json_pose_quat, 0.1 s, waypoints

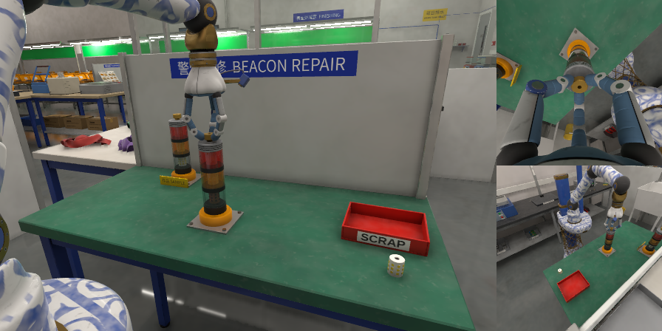R 551 70 230, -1 -1 -100, -96 -29 1, 20, tips 0 -18 146, 16 9 146, -16 9 146. Base. Camera 18 -374 389, 80 51 -33, 53 -85 -3
{"arm": {"position": [0.551, 0.070, 0.230], "rotation": [0.006, 0.802, -0.597, 0.001], "gripper": 0.020, "thumb": [0.000, -0.018, 0.146], "index": [0.016, 0.009, 0.146], "middle": [-0.016, 0.009, 0.146]}, "base": [0.000, 0.000, 0.000]}

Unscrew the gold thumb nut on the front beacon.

{"arm": {"position": [0.550, 0.070, 0.230], "rotation": [0.006, 0.831, -0.556, 0.003], "gripper": 0.006, "thumb": [0.000, 0.001, 0.137], "index": [-0.006, -0.005, 0.132], "middle": [0.006, -0.004, 0.132]}, "base": [0.001, 0.000, 0.000]}
